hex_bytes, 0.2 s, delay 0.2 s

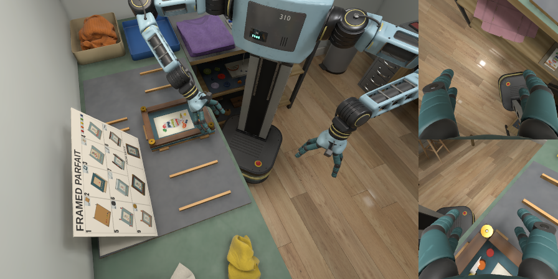R 10 756 577, 57 75 -33, -50 0 -87, 97, tips 18 -56 132, 19 57 132, -19 57 132, -19 -57 132. L 378 731 379, -14 97 -20, -82 0 57, 112, tips 19 66 131, 19 -66 131, -19 -66 131, -19 66 131. Base. Camera 1636, 0 84 54, 100 1 0

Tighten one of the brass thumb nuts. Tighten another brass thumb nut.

8057847F19A864456864C80085A7A18007A77B48007A87C480084E7C7800800800800800800001800800800800800800800800800800800800800800800
